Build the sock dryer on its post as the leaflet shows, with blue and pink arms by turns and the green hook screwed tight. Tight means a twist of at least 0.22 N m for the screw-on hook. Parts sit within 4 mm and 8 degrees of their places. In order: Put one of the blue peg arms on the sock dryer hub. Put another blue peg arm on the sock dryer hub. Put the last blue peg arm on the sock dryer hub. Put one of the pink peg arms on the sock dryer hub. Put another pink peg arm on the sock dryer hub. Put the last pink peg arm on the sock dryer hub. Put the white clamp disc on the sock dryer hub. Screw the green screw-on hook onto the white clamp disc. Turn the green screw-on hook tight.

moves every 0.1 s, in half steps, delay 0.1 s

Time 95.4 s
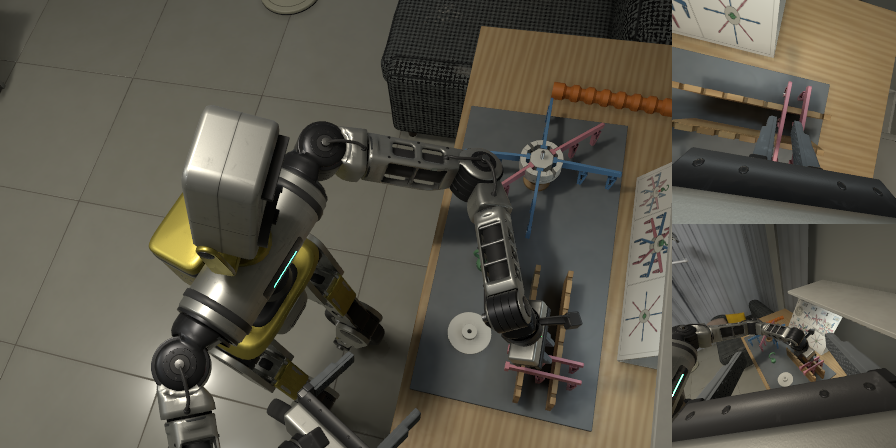C564 R474733296567529568573490432110e403779240 L543830327538592490474500404022e516792403

hold
hold
hold
L501512503
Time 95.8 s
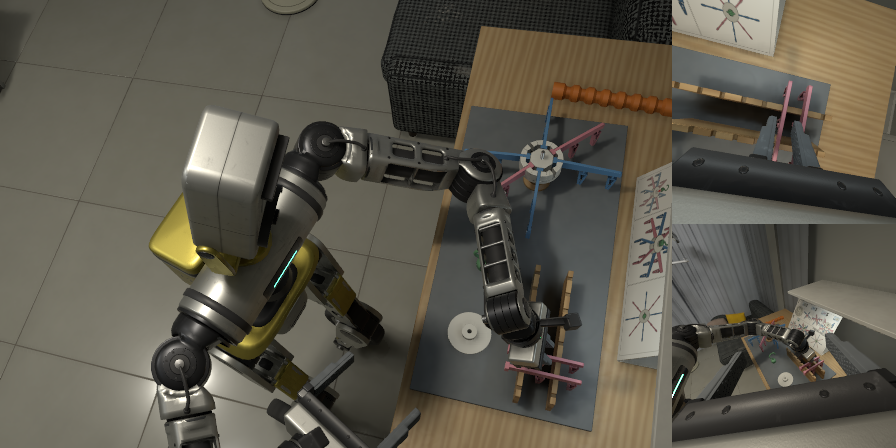C564 R474733296567529568573490432110e403779240 L543831326538592490474500403022e515793403

L500524500
L500534500
L500536500
L500530500
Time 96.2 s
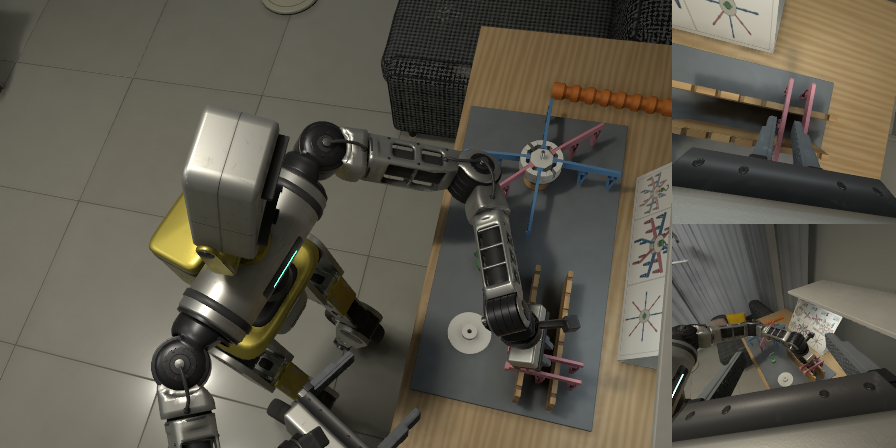C564 R474733296567529568573490432110e403779240 L543836327538592490474500404022e515795403

L500520500
L500510500
hold
hold
